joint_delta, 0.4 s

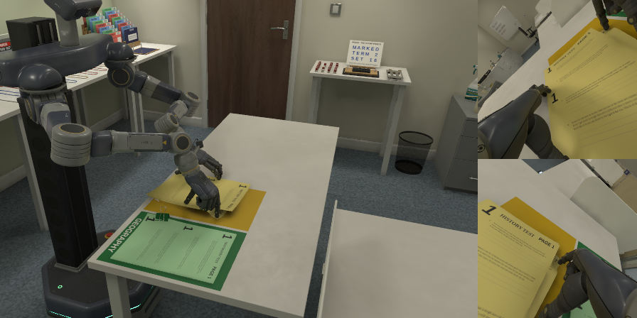R joints 35 86 -102 82 65 -63 61, 573 -161 784, -19 2 -98, 98 -9 -19, 68, tips 15 -12 123, 16 99 126, 6 44 74, -9 40 66, -21 39 60. L joints 28 61 -96 105 22 -90 82, 465 60 757, 0 5 -100, -99 -10 -1, 96, tips 14 36 106, 21 -130 107, 4 -130 108, -12 -131 104, -31 -125 83. Torso joints 469. Base. Camera 966 -1123 1490, -25 86 -45, 96 29 3

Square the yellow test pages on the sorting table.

R519498498516503496496499t500501500i500497501m500501500r500500499l500500500 L500500498500498501501500t501499501i500500500m500500501r500500500l500500501 B500500500
